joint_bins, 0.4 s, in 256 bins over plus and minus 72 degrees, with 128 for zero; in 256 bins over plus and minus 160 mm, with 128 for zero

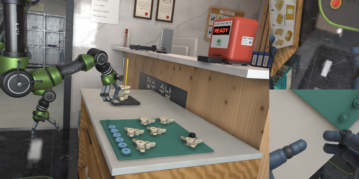R joints -20 -8 121 7 -67 155, 472 -87 833, 19 -10 -98, -75 -65 -9, 25, tips 0 -20 127, 12 22 129, -12 21 129. L joints 4 -33 92 0 -85 0, 165 227 548, 24 2 -97, -97 -7 -24, 126, tips 0 75 145, 12 -74 147, -12 -74 147. Torso joints 583. Base. Camera 172 -1076 1118, 38 90 -21, 93 -36 9

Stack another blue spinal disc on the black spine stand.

154 124 130 140 120 129 61 128 124 130 128 130 130 128 130 130 128 128 128 128 128 128 255 128 128 128 128 128 128 128 128 128 128 128 128 128
